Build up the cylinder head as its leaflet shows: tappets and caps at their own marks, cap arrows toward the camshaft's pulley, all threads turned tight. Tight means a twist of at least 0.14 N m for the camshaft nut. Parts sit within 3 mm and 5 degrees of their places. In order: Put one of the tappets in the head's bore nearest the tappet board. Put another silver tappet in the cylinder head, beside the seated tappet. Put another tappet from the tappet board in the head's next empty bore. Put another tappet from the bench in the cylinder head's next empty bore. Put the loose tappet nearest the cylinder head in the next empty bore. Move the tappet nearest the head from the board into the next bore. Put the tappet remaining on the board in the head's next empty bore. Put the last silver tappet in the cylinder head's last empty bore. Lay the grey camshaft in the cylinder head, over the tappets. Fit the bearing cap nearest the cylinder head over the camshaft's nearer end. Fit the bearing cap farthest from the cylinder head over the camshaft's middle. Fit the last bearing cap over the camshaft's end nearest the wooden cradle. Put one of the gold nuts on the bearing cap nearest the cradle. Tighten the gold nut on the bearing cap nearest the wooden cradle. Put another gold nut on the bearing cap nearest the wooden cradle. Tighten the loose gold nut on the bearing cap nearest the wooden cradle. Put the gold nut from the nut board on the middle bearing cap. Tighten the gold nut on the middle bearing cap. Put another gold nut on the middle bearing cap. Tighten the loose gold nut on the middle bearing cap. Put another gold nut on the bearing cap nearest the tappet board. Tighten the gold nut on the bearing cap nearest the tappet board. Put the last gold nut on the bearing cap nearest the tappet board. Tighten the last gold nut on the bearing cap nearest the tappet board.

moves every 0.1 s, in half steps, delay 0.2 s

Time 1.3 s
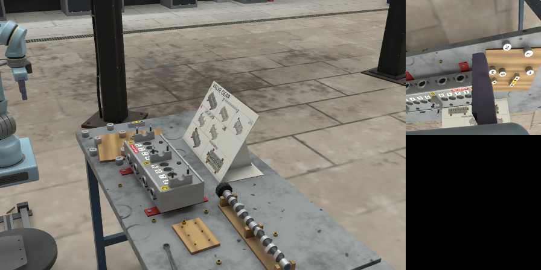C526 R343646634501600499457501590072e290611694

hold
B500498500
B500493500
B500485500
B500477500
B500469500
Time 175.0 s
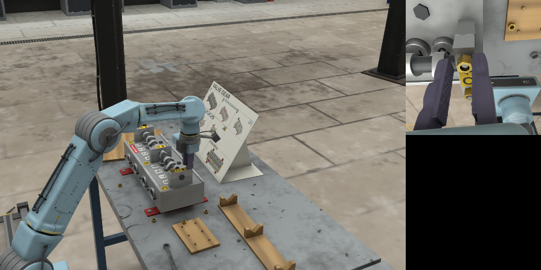C526 R494690577500600500557500418020e435633522

R508500498500460500500
R506502500500432500500
R504500505500408500500
R505500509500398500500
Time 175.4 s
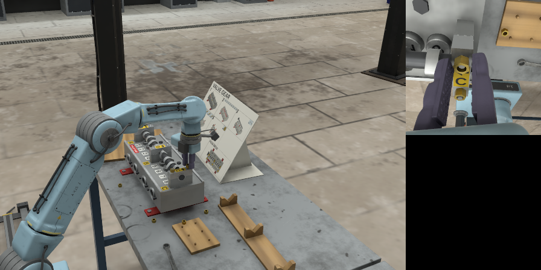C526 R495690577500600500574500433020e436633522

R503500510501396502500
R500500508501394502500
R499500509501392502500
R497502509500390500500
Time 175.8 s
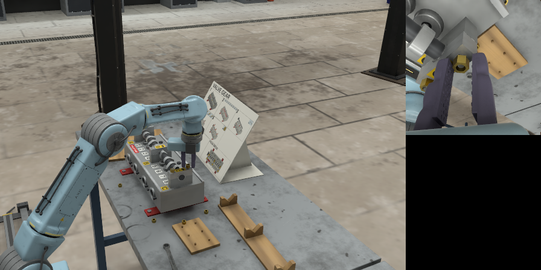C526 R496690579500600500600500503020e439634521

R495502510500390500500e517504488
R492500507501390502500
R493500504501392502500
R490500503500392500500
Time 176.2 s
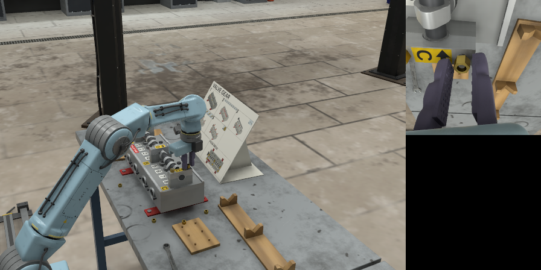C526 R495690581500600500566500575020e442635519

R490500503500390500500
R492500500501392502500
R491500499501394502500
R490500495501394502500
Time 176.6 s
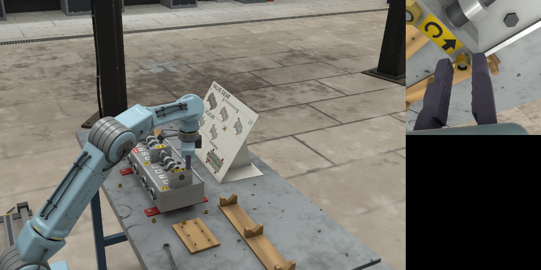C526 R493690581500600500489500599020e445635516

R492500494500392500500e512500479
R494500494502392499500e514502477
R496500493503396501500e512502479
R497500490501396502500
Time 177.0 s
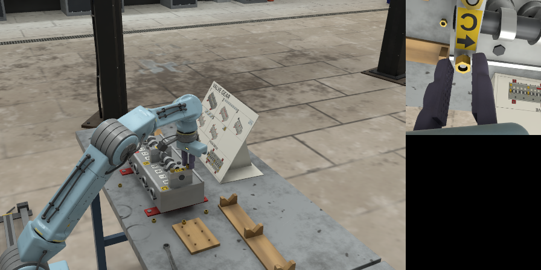C526 R491690580500600500421500561020e447635513

R500500492500398500500
R501500491502396499500
R501498491503396501500
R503500491501398502500
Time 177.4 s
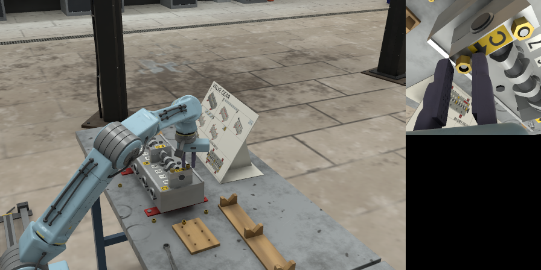C526 R491690579500600500401500487020e449636509

R505500494500402500500e517508486
R505500496500410500500
R508500500500432500500
R505500503500462500500
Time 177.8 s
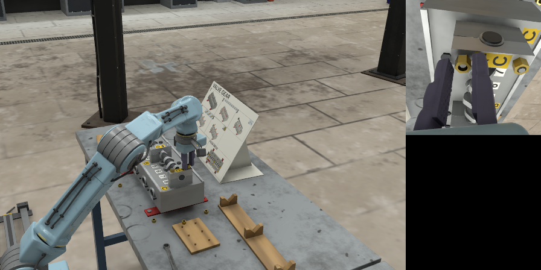C526 R491690577500600500437500423020e452637506

R503500501501484502500
R501500502
hold
hold
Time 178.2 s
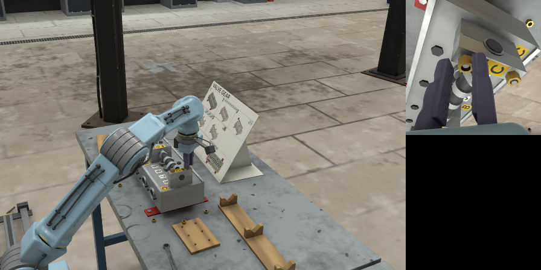C526 R492690577500600500458500409020e454638506

hold
R500500500500500500480
hold
hold
hold
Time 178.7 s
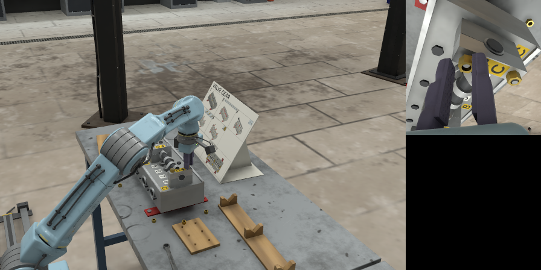C526 R492690577500600500458500409015e454638506

R500500500500502500500
R498500501500516500500
R498500501499534498500
R497500503499560498500
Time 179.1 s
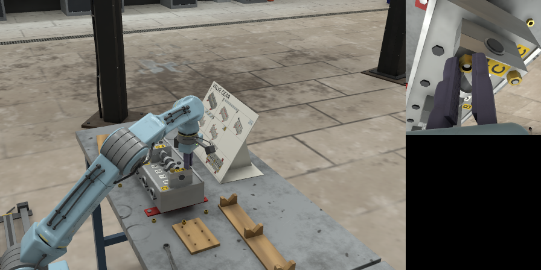C526 R492690577500600500456500410012e454638506

R497500503500584500500
R497500505500596500500e490496507
R497500505497602499500
R500500506497602499500
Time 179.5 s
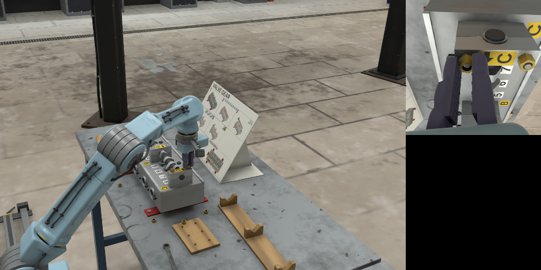C526 R492690578500600500418500443012e452637507

R500500506499604498500
R502500506499602498500
R504500505497604499500e493500513
R504500505497604499500
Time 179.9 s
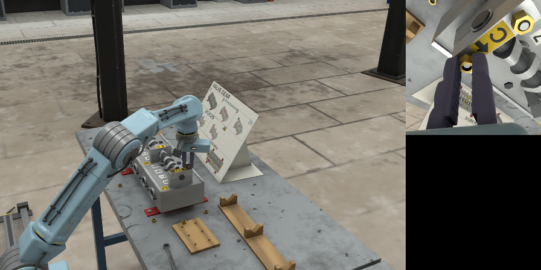C526 R491690579500600500402500518012e449636510

R506500505499604498500
R506500505499602498500
R507500502500602500500
R507500502500602500500
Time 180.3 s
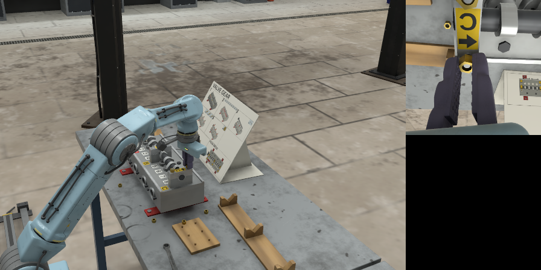C526 R492690580500600500443500582012e447635512

R508500500497608499500
R508500500497610499500
R508500498497608499500e494500508
R507500496499608498500
